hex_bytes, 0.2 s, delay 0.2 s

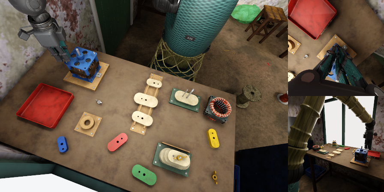R -296 484 408, 0 100 -1, -11 1 99, 9. Camera 642, 8 89 44, 100 -9 0

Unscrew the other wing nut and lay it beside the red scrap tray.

7466717EF7F8808959FFF
